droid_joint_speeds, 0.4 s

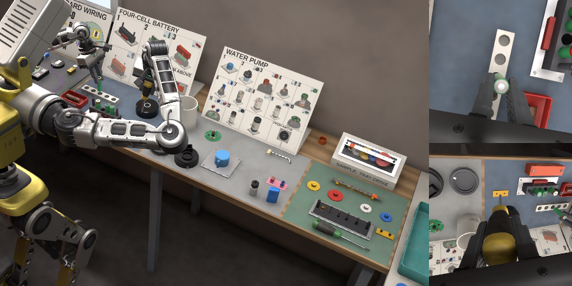R joints 102 69 -71 116 -70 95 -148, 383 -243 296, 18 29 -94, -37 91 20, 29. L joints 61 27 -51 80 -107 93 -44, 528 107 94, 3 -34 -94, -100 -8 -1, 17. Torso joints 382. Base. Camera -790 -1109 1381, 67 33 -67, 53 -84 11

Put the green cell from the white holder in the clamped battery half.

[0.00, 0.00, 0.00, 0.00, 0.00, 0.00, 0.00, 1.00, 0.16, -0.07, 0.03, 0.39, 0.11, 0.25, 0.49, 1.00, 0.000, 0.000, 0.000, 0.000]
